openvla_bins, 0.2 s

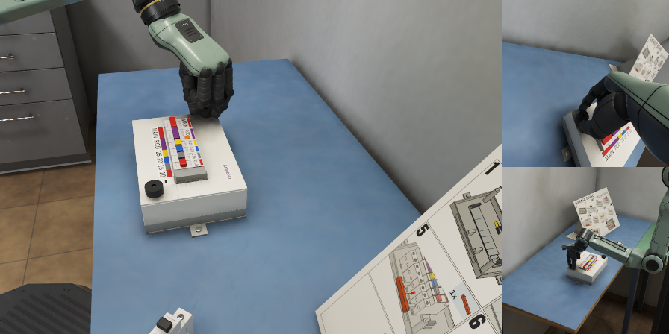R -81 -107 740, -3 79 61, 82 37 -43, 7, tips 12 37 149, 27 73 150, 8 53 85, -14 50 75. Base. Camera 451, 3 -79 -61

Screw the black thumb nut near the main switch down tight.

128 128 128 128 128 128 0 129 128 128 126 128 128 128 128 128 128 128 128 128 128 128
